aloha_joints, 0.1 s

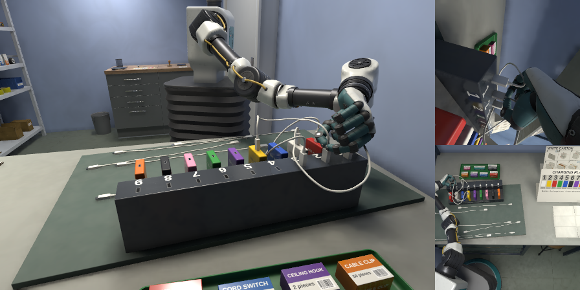R joints 47 35 44 -43 -84 13, 411 -708 152, -73 -48 -49, 54 -84 1, 0, tips 17 36 105, 19 52 107, 7 44 68, -10 40 60, -21 39 54. Torso joints 335. Base. Camera 340 -1180 347, -25 89 -39, 96 26 -2
[0.815, 0.611, 0.770, -0.748, -1.467, 0.223, 0.00, 0.017, 0.036, 0.105, 0.019, 0.052, 0.107, 0.007, 0.044, 0.068, -0.010, 0.040, 0.060, -0.021, 0.039, 0.054, 0.335, 0.000, 0.000, 0.000]

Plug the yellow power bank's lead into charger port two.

[0.807, 0.605, 0.752, -0.745, -1.458, 0.236, 0.00, 0.018, 0.042, 0.103, 0.020, 0.046, 0.104, 0.007, 0.044, 0.065, -0.010, 0.041, 0.057, -0.021, 0.040, 0.052, 0.334, 0.000, 0.000, 0.001]
